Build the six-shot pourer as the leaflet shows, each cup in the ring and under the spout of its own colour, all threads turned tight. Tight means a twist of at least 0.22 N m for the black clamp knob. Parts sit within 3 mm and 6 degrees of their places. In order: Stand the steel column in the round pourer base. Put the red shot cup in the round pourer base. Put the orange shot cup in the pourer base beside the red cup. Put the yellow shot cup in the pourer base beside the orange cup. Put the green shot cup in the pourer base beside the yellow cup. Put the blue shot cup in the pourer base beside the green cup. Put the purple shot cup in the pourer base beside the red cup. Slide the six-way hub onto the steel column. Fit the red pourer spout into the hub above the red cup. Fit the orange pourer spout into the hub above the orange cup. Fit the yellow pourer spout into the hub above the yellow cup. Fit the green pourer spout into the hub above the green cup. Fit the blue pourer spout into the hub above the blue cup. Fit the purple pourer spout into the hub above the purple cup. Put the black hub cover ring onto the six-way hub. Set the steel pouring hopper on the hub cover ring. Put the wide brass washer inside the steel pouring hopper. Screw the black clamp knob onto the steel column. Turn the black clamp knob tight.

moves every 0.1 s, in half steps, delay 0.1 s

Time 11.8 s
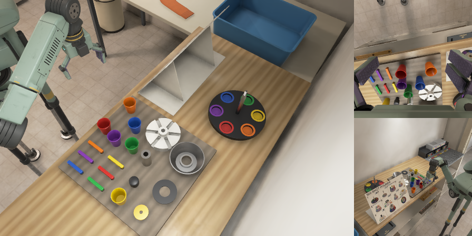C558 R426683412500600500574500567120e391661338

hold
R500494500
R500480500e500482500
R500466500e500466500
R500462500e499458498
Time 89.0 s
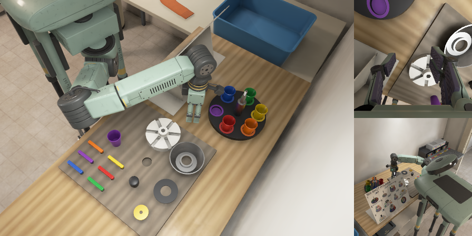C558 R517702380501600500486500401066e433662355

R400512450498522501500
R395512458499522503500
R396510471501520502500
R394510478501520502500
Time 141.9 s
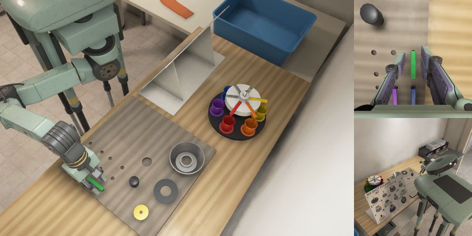C558 R444718321521597485441500419031e364692379

R509532494
R509536494
R507532495
R505520496499500498476
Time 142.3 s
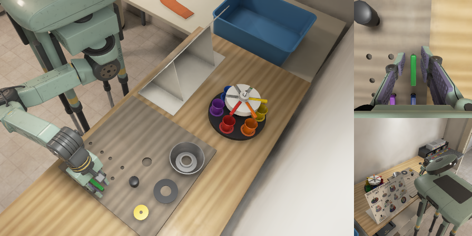C558 R445725319521597485441500419031e364695379

R504512499
R500506500
hold
hold
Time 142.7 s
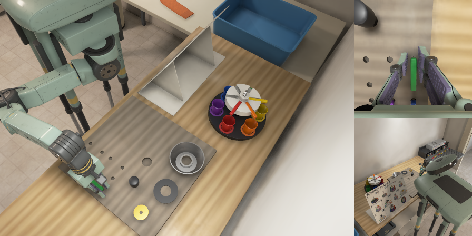C558 R446726319521597485441500419012e364697379

R500500500
hold
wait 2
R500486500
R503472503500498500500
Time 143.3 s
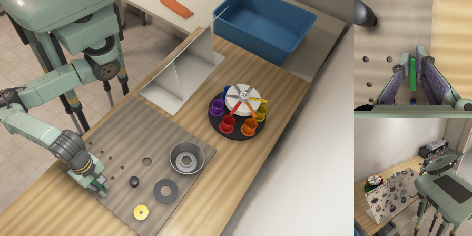C558 R446726319521597485441500419012e364696379

R514460514500496500500
R531456529500490500500
R554460549501482502500
R574468567501476502500
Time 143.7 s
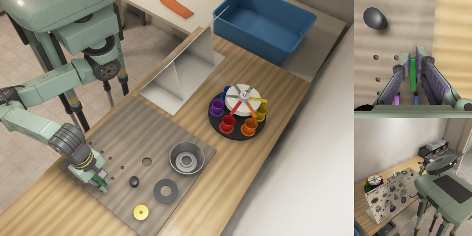C558 R450717323522597486446500416011e367691376

R582474575500474500500
R585474578501472497500
R582474577502472499500
R585472578502470499500
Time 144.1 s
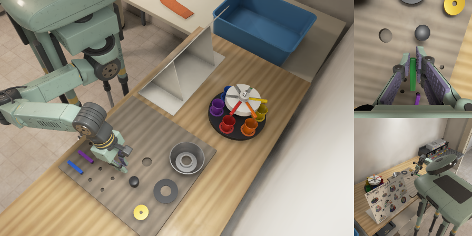C558 R469711341524597490465500406011e374686370

R585472578500470500500
R582474577502472499500
R583474579502472499500
R582474575501472497500
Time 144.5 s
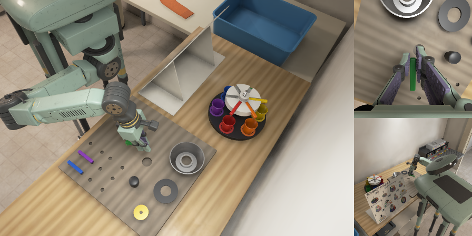C558 R484706355525597495482500402011e387679362

R582474575499472498500
R583474579502472499500
R583474579502472499500
R582474575502472499500
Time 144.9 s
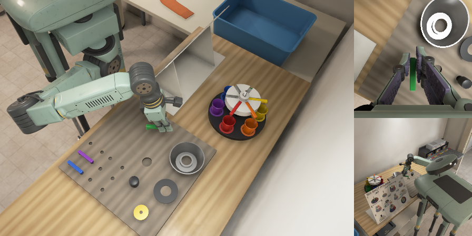C558 R502701371525597501503500400011e405671356

R582474575499472498500
R583474579499472498500
R582474577499472498500
R582472575502472499500e616494494
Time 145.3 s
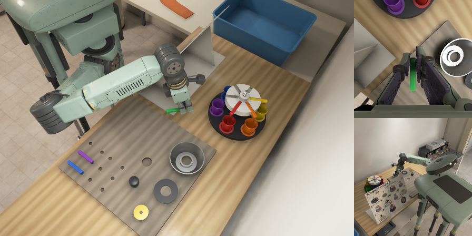C558 R521694389524597506525499403011e426664354

R582472577502472499500e628510496
R582476575502472499500e620502510
R583474579499472498500e614484526
R584472576499472498500
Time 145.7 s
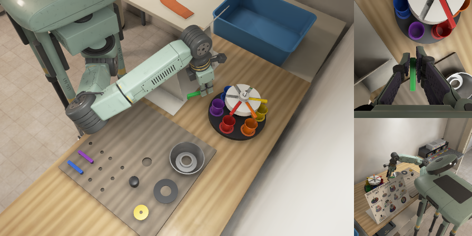C558 R538689405522597512544501410011e452663356

R588472570499472498500
R591474561501474497500
R599472549501474497500
R604470534499472498500
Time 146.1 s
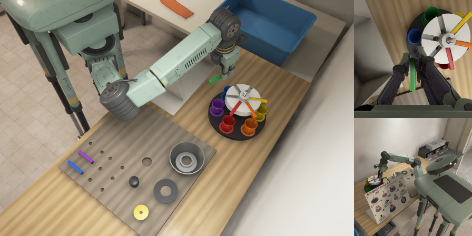C558 R555684417520597516559501420011e474660367

R605472516499472498500
R600480501499476498500
R581502493499480498500
R561528491499482496500
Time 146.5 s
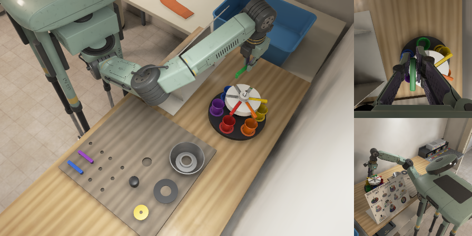C558 R577679420516597520575501434011e492660380

R540560493499486496500
R523576493499490498500
R509568496
R503546497
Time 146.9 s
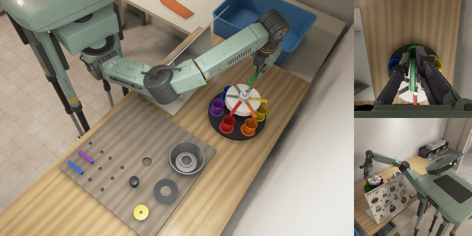C558 R583693420515597520580500440011e495667379

R499520498
hold
hold
hold
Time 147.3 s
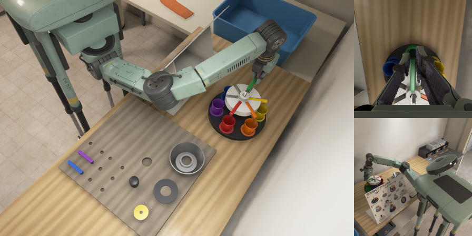C558 R583695419515597520580500440011e495668378

R499502498500498500500
R497506497500496500500
R497510497500496500500
R499512496
R499512498500498500500
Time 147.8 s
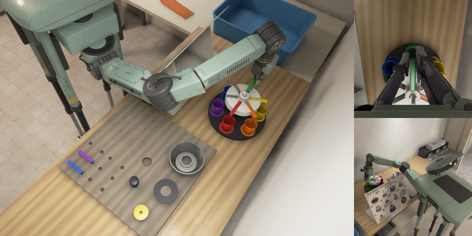C558 R583697419515597521581500442011e494669377

R500512500
R500510500
R500512500
R500512500
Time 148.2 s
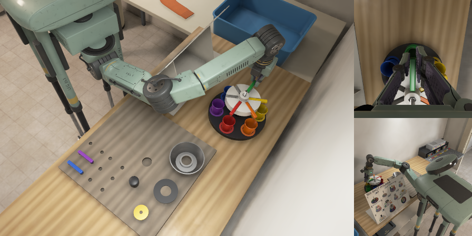C558 R583700419515597521582500442011e494671376

R500512500
R499512498
R499512498
R500512500
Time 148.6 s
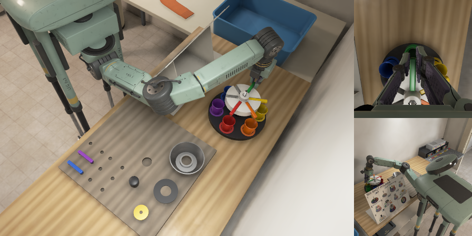C558 R583702419515597521582500442011e494672375

R500510500
hold
hold
R500500500
hold
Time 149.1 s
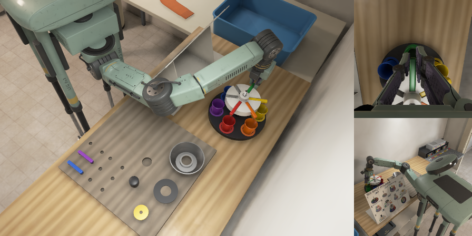C558 R583703419515597521582500442011e494673375

R500500500500500500513
hold
hold
hold
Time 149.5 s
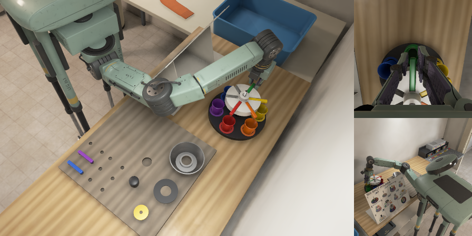C558 R583703419515597521582500442024e494673375

hold
hold
R499494498
R499482496
R492462490500502500500
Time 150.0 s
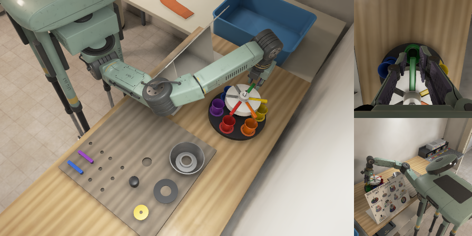C558 R583702418515597521582500442025e494672375

R483438483498508501500
R467422470498516501506
R445422464499524503500
R426440454497528503500
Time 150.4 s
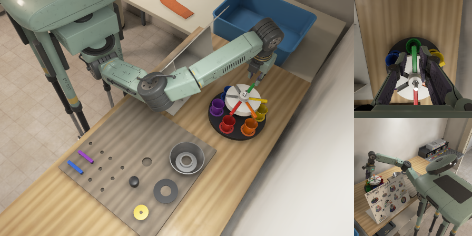C558 R574686412517597518573500432031e488664374

R411464450495528504500
R402488449498528505500
R396508451498528505500
R395520452498528505500
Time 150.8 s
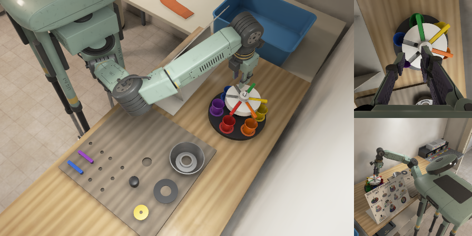C558 R553684402518598511558499418031e469660364

R398526455498528505500
R400528454499528507500
R399528457499528507500
R396528455499528507500e400520476
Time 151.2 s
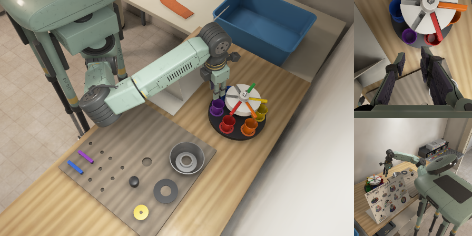C558 R535689394517598507543499409031e447661356

R397530453500528506500e397524481
R399530452500528506500e396522488
R398528450499528507500
R398528450499528507500
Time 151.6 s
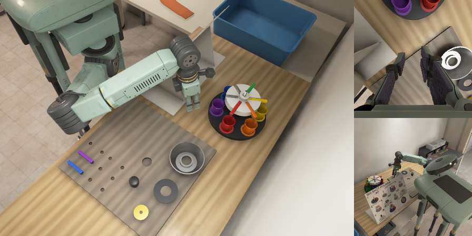C558 R514694384515599503523499403031e425666353

R399528448500528506500
R403528446500528506500
R402526444500528506500
R402526442500528506500e392506541
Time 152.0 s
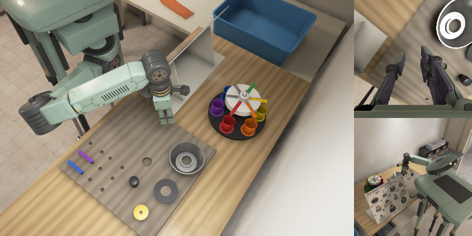C558 R493700373511599500503500400031e403672356

R404526444500528506500e395498551
R404526444500528506500e406506551
R404526444500528506500e411496562
R402526442500528506500e416496566
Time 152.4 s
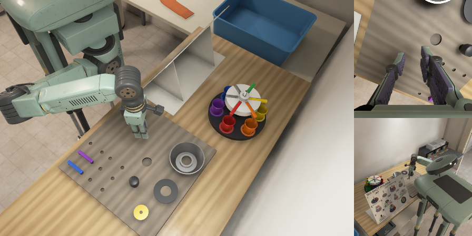C558 R473706361508600499483500402031e382672368

R402526444500528506500e428510557
R405526445502528506500e439520548
R403526442502528506500e445496561
R403524442500528506500e449486566
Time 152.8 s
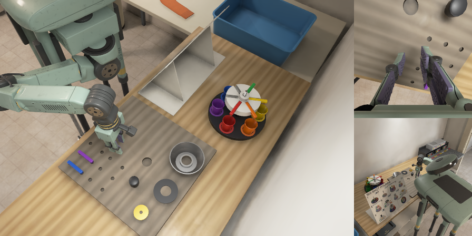C558 R450712347504600499460501408031e368674380

R404524444500528506500
R410524448501526504500
R415524450501524504500
R427518458500520504500
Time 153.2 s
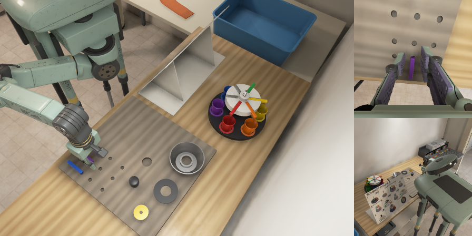C558 R433716338501600500446501416031e361675389

R452512472
R474508483499504503500
R488504492
hold
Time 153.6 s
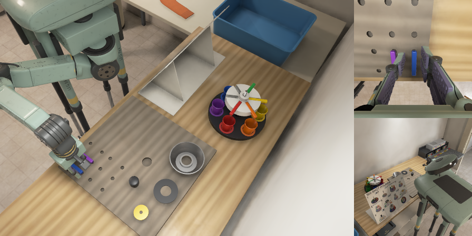C558 R426718334500600500442500419031e359677391

hold
hold
R502510499
R500522500
R500532500
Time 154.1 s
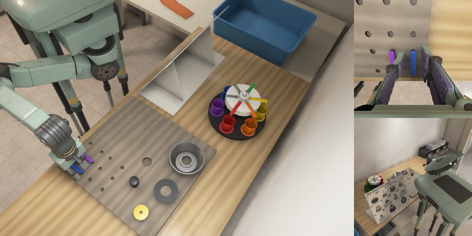C558 R426719334500600500442500419031e359678391

R500536500
R500530500
R500522500499500498476
R500512500
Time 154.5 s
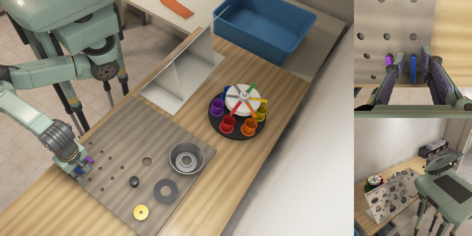C558 R426726334500600500442500419031e358681391

R500506500
R500502500
hold
hold
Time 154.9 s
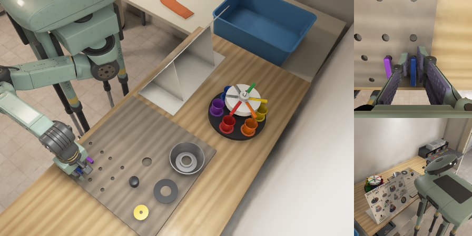C558 R426727334500600500442500419012e358681391

hold
hold
R500488500
R503472503500498500500
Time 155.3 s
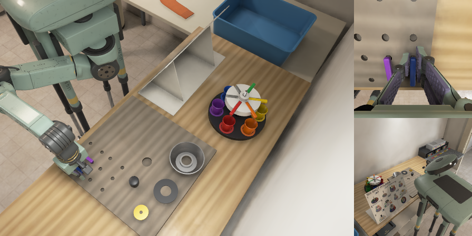C558 R426725334500600500442500419011e358681391

R519456510500492500500
R540448519501482502500
R566454530501466502500
R587460540500454500500
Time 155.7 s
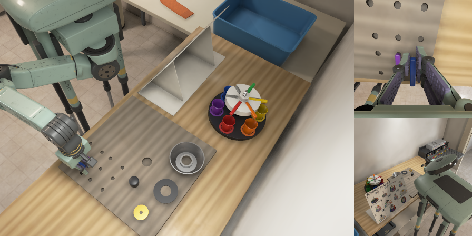C558 R434717337500600499453499412011e362676388

R598472545502450499500
R603478547502450499500
R603484547502450499500
R605484548502448499500
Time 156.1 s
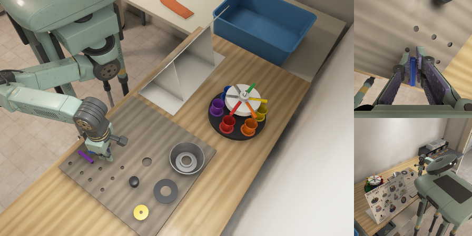C558 R455712347499600500488500401011e372672376

R603484547501448497500
R603484547499448498500
R603486547499448498500
R603486547502450499500
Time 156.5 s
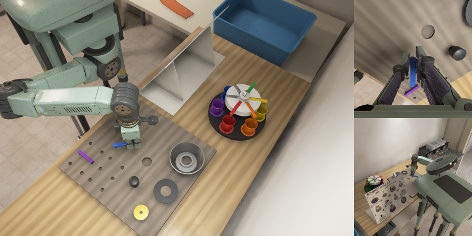C558 R476708357500600499525500403011e389669364

R605484548502450499500
R603484547500450500500
R602484550499448498500
R599486553499450498500
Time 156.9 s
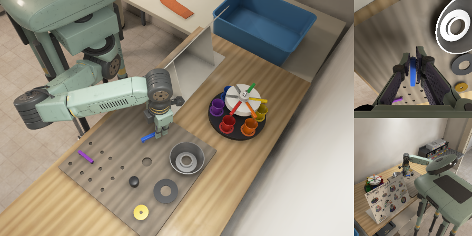C558 R500705368499600500562500422011e412666356

R592486558499450498500
R591484567499448498500
R584484576501448497500
R577484584502450499500
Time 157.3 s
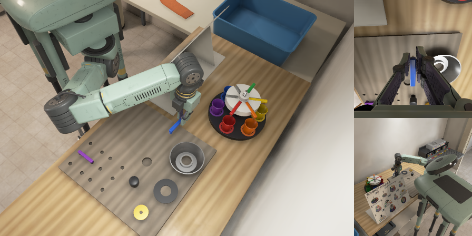C558 R517702381500600500584500446011e434664354

R569484591500450500500
R563484593499450498500
R558484597501448497500
R556486598502448499500
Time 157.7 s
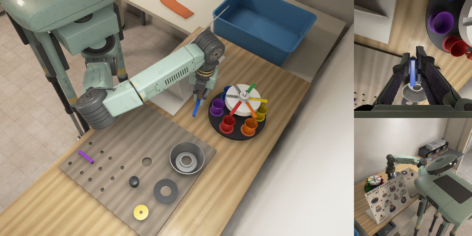C558 R532698403500600500599500485011e455662358

R559486593500450500500
R564484589500452500500
R571484581502452499500
R581484567501452497500
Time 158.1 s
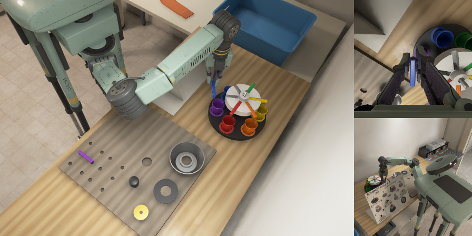C558 R544695419499600500599501516011e476661367

R582490532501458497500
R578496506499466498500
R557510492499480498500
R532518494499492498500
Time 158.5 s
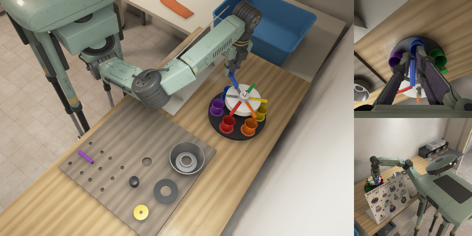C558 R559694423499600500592501540011e489663376

R510514494
hold
R501500497
hold
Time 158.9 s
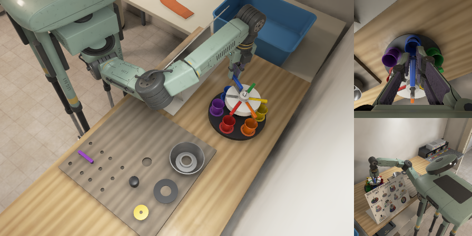C558 R561696422500600500591500540011e489664375

hold
R499504498
R500508496500498500500
R500512496
R501512497500498500500
R500512500
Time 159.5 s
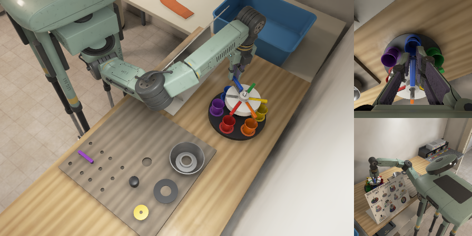C558 R561698422500600500591500541011e489665375

R500512500
R500512500
R500512500
R500512500
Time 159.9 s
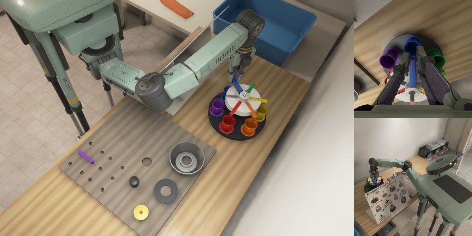C558 R561700422500600500591500542011e489666374

R500512500
R500512500
R500512500
R500510500
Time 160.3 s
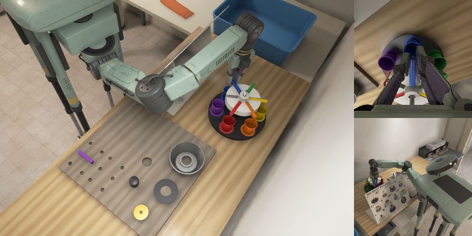C558 R561703422500600500591500542011e489667373

R500508500
hold
hold
R499500498500500500513
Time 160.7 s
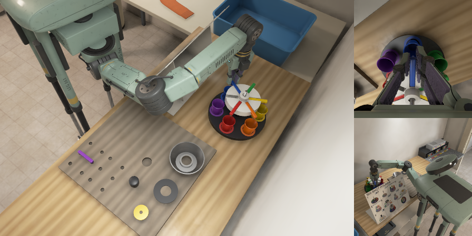C558 R561704422500600500591500542011e489668373

hold
R500500500
hold
hold
